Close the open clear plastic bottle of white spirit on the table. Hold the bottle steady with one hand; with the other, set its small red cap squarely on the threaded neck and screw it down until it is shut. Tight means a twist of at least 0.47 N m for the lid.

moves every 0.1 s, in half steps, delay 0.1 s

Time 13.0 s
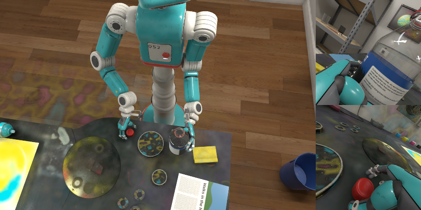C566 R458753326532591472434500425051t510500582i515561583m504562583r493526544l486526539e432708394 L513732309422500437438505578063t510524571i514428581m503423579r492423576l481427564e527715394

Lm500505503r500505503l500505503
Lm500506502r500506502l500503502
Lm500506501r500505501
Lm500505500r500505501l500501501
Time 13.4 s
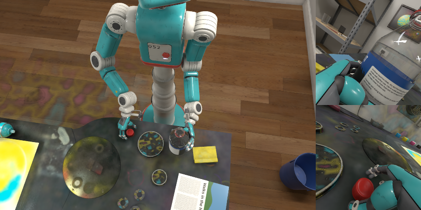C566 R458753326532591472434500425051t510500582i515561583m504562583r493526544l486526539e432708394 L513732309422500437438505578063t510524570i514428581m503429582r492429580l481433568e527715394

Lm500501500r500506500l500502501
Lt500491506i500509503m500504501l500503501
Lt500478511i500518504m500509501r500504501
Lt501464512i500526503m500514500r500507501
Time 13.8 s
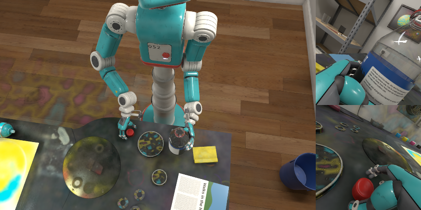C566 R458753326532591472434500425051t510500582i515561583m504562583r493526544l486526539e432708394 L513732309422500437438505578063t510523572i514430582m503432583r492434580l481435569e527715394

Lt501468508i499523501m500513499r500509501
Lt502468506i499528498m500518497r500509500l500504502
Lt502465503i499527497m500518497l500505502
Lt500461501i500528495m501520496r501508500l501508502
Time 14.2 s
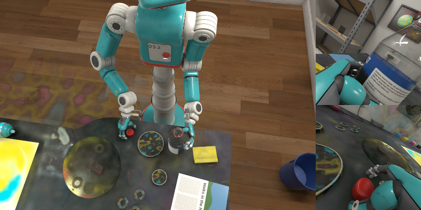C566 R458753326532591472434500425051t510500582i515561583m504562583r493526544l486526539e432708394 L513732309422500437438506578063t510513579i513438584m502438583r492438581l481437570e527715394

Lm501518497r501508500
hold
Lt499464500i500526495r500509500l500504501
Rt500504500i500496500m500496500
